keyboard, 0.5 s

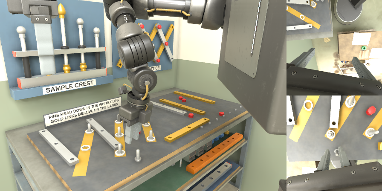R -32 336 615, -14 98 11, 61 0 79, 26. L -169 56 374, 0 100 0, 41 0 -91, 110. Camera 433, 0 30 95, 100 -1 0

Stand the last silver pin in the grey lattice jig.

R> d16 f5 s9 k4 l6
